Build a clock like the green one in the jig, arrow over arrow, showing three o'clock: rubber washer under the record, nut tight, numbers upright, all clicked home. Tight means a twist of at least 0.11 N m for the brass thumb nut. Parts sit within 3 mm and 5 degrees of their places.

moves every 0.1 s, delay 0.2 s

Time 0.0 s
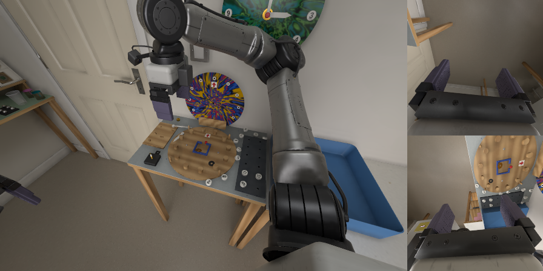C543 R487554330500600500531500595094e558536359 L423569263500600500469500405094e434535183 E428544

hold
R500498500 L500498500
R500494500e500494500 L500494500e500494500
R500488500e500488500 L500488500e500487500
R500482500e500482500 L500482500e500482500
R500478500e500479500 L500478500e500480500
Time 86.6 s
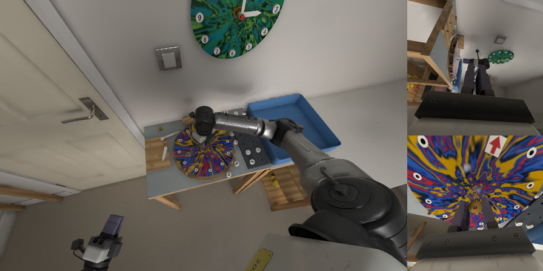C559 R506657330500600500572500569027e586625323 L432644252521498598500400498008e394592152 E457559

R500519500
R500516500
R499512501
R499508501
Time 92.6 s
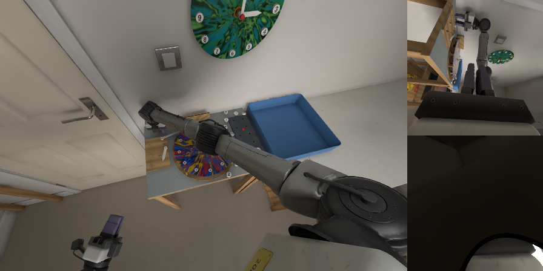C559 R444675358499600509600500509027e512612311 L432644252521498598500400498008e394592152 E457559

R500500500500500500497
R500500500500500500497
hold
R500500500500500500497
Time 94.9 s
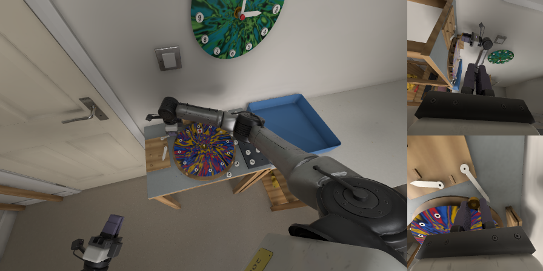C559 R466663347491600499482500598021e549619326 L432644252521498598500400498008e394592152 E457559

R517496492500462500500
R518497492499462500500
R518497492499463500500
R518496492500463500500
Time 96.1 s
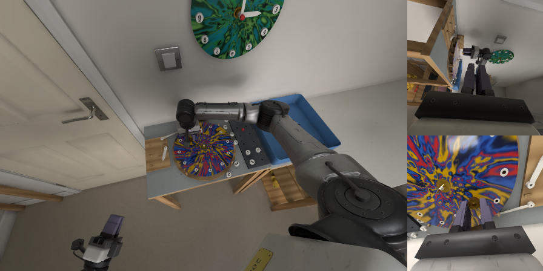C559 R489659336502600492404500474021e569610333 L432644252521498598500400498008e394592152 E457559

R518497492499463500500
R518497493500463500500
R517496493500464500500
R515497494500469500500
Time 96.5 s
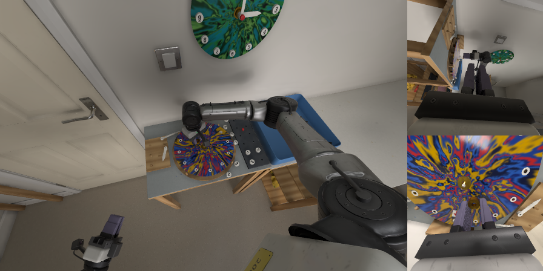C559 R497657333506600494431500427021e575607335 L432644252521498598500400498008e394592152 E457559

R511498495500477500500
R506499497500487500500
hold
hold
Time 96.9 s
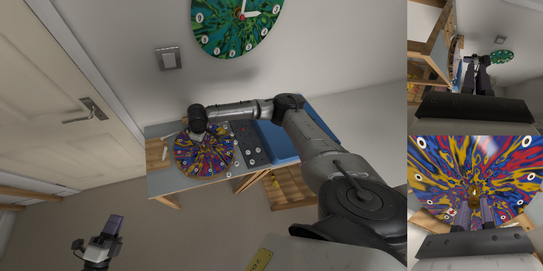C559 R503656331508600497466500406021e580604335 L432644252521498598500400498008e394592152 E457559

hold
R499508501
R499517501
R499519500
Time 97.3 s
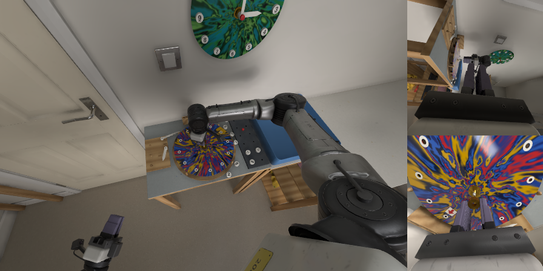C559 R503656331508600497467500406021e581604336 L432644252521498598500400498008e394592152 E457559

R499516500
R499512500
R500508500
R500507500
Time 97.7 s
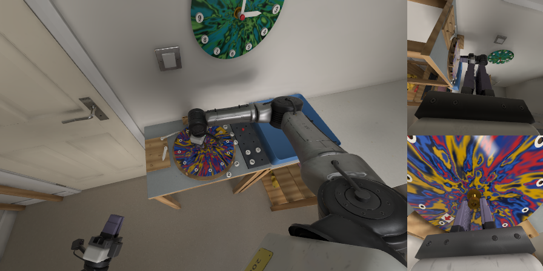C559 R502664331508600497467500406021e580607334 L432644252521498598500400498008e394592152 E457559

R500508500
R501507500
R501505500
hold
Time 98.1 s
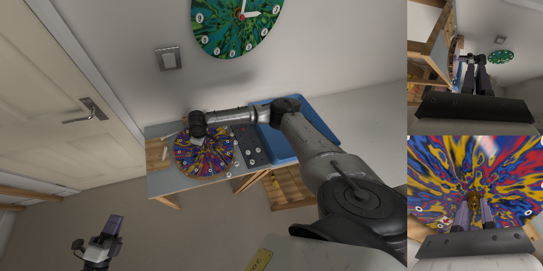C559 R502666331508600497467500406022e580608334 L432645252521498598500400498008e394592152 E457559

hold
R501502500
R501500500
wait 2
R500500500500500501500
hold
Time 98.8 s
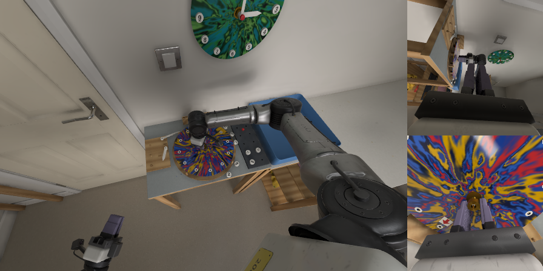C559 R502666331508600497467500406021e580608334 L432644252521498598500400498008e394592152 E457559

hold
R500500500500500500508
hold
hold
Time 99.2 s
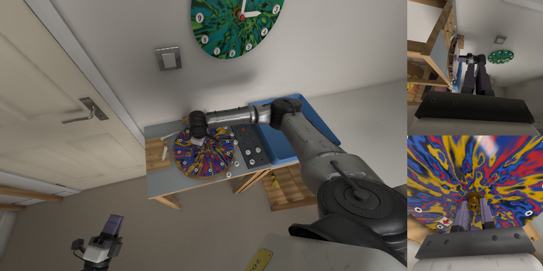C559 R502666331507600497467500406021e580608334 L432644252521498598500400498008e394592152 E457559

hold
hold
hold
R503500498
R506501497
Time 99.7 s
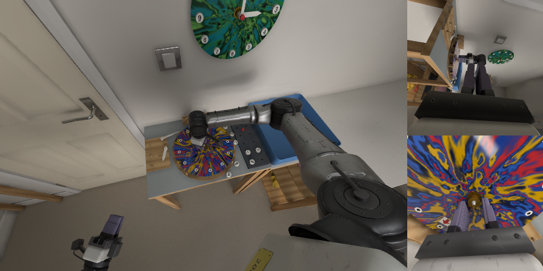C559 R502666331507600497467500406029e580608334 L432644252521498598500400498008e394592152 E457559

R508501497
R507501498
hold
R501500499
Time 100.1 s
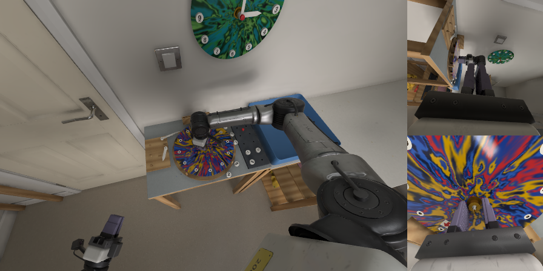C559 R505667330507600497467500406029e582608334 L432644252521498598500400498008e394592152 E457559

hold
R500500500
R500500501500500500497
hold
R500500500
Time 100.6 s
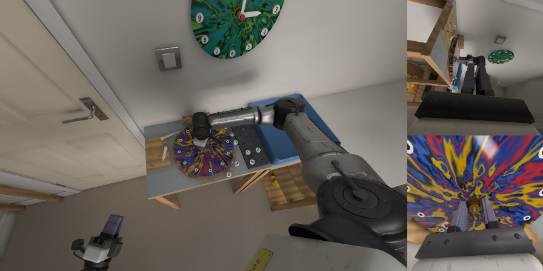C559 R506667330507600497467500406029e583608334 L432644252521498598500400498008e394592152 E457559

R500500500500500500497
R500500500500500500497
hold
R500500500500500500497
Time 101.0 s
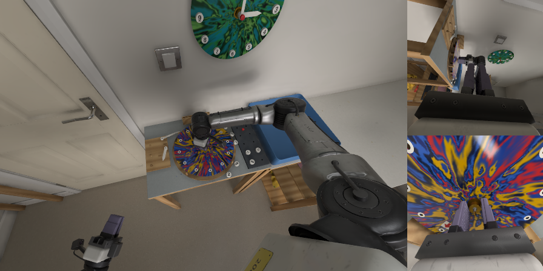C559 R506667330507600497467499406026e583608334 L432644252521498598500400498008e394592152 E457559

hold
R500500500500500500497
hold
hold
R500500500500500500497
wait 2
R500500500500523500500
R500500500500546500500
R500500500500557500500
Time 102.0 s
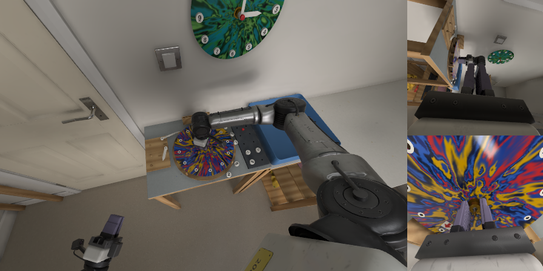C559 R506667330507600497464500407021e583608334 L432644252521498598500400498008e394592152 E457559

R500500500500557500500
R500500500500557500500
R500500500500557500500e507504497
R500500500500557500500
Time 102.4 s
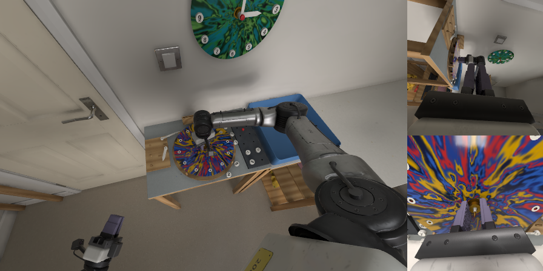C559 R506667330503600492407499462021e585611332 L432644252521498598500400498008e394592152 E457559

R500500500500558500500
R500500500500558499500
R500500500500557500500
R500500500500557500500
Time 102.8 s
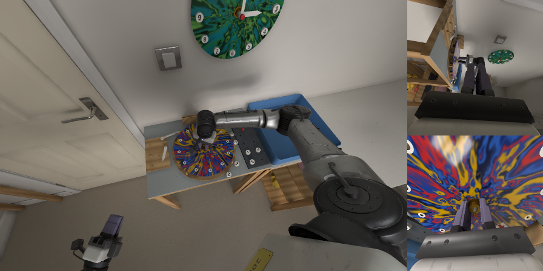C559 R506666330496600493410500544021e589613330 L432644252521498598500400498008e394592152 E457559

R500500500500557500500
R500500500500557500500
R500500500500557500500
R500500500500557500500
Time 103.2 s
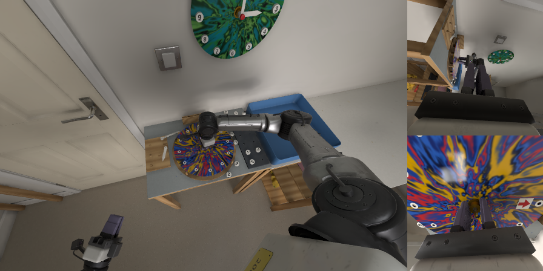C559 R506666330492600498472500596021e591617327 L432644252521498598500400498008e394592152 E457559

R500500500500558500500
R500500500500558500500
R500500500500557500500
R499500500500557500500
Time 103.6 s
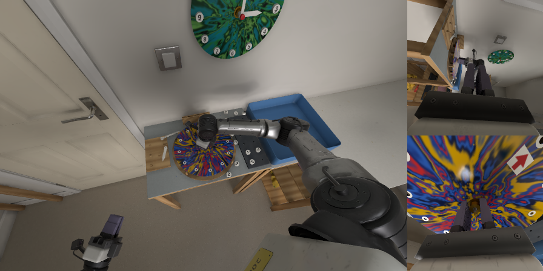C559 R506666330493600504553500585021e591623323 L432644252521498598500400498008e394592152 E457559

R500500500500557500500
R500500500500557500500
R500500500501558500500e489517487
R500500500501558500500e492503498
